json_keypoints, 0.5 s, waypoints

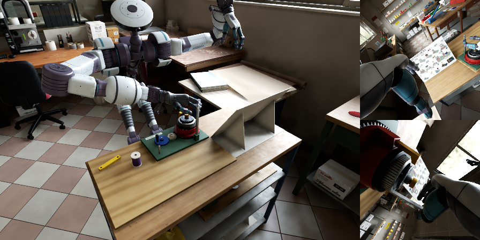R 725 70 202, 100 7 -4, -7 100 -1, 32, tips 21 32 153, 30 84 155, 6 84 155. L 477 482 423, 0 0 -100, -100 0 0, 119, tips 21 14 152, 30 -130 154, 6 -130 154. Base. Camera 1467 -424 746, -72 41 -56, 49 87 0
{"right": {"points": [605.0, 61.8, 206.1, 726.5, 44.7, 202.0, 722.8, 96.1, 201.6], "thumb": [21.1, 32.1, 153.3], "index": [29.6, 84.1, 154.7], "middle": [5.8, 84.0, 154.8]}, "left": {"points": [476.7, 482.3, 543.3, 407.1, 482.3, 423.3, 546.1, 482.3, 423.2], "thumb": [21.5, 13.6, 151.9], "index": [29.9, -129.6, 153.6], "middle": [5.8, -130.1, 154.5]}, "base": [0.0, 0.0, 0.000]}

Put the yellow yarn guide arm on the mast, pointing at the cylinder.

{"right": {"points": [605.9, 1.3, 236.1, 698.6, -61.7, 184.8, 717.6, -8.8, 184.9], "thumb": [21.2, 29.9, 153.3], "index": [29.5, 86.2, 154.7], "middle": [5.8, 86.0, 154.8]}, "left": {"points": [476.9, 483.2, 543.7, 407.3, 483.2, 423.8, 546.3, 483.3, 423.7]}}
